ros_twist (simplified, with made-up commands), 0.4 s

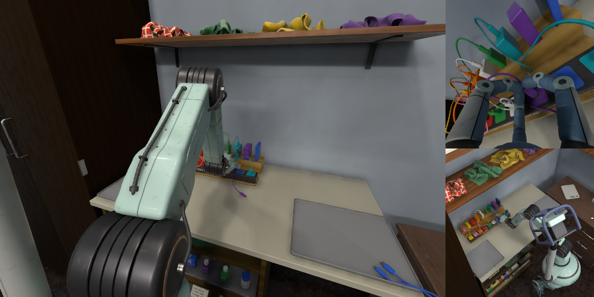R 700 125 86, 91 11 -40, -35 -31 -89, 2, tips 0 -3 133, 14 4 134, -9 4 132. Base. Camera -150 -185 551, 85 35 -40, 38 -93 0

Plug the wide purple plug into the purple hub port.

twist: {linear: {x: -0.002, y: 0.001, z: 0.000}, angular: {x: 0.00, y: 0.00, z: 0.00}}
gripper: {position: 0.000}
thumb: {thumb_x: 0.000, thumb_y: -0.006, thumb_z: 0.005}
index: {index_x: 0.010, index_y: 0.005, index_z: 0.010}
middle: {middle_x: -0.008, middle_y: 0.006, middle_z: 0.008}
cmd_vel: {linear: {x: 0.000, y: 0.000}, angular: {z: 0.000}}
